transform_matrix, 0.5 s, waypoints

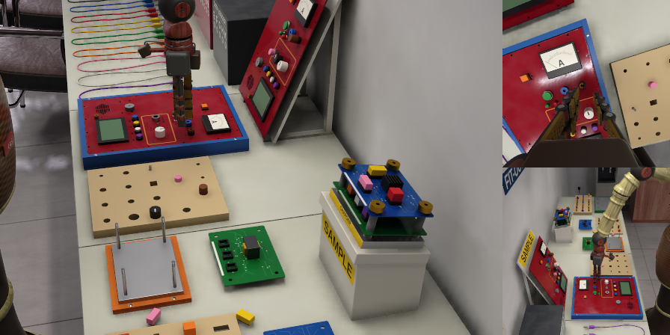R 540 246 914, 0 0 -100, 0 -100 0, 28. Base. Camera 736 -1279 1744, -2 84 -54, 100 3 1
matrix: 1.000 -0.001 0.002 0.540 -0.001 -1.000 0.005 0.246 0.002 -0.005 -1.000 0.914; gripper: 0.028
base: 0.000 0.000 0.000

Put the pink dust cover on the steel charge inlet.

matrix: 1.000 -0.001 0.001 0.545 -0.001 -1.000 -0.003 0.081 0.001 0.003 -1.000 0.901; gripper: 0.024
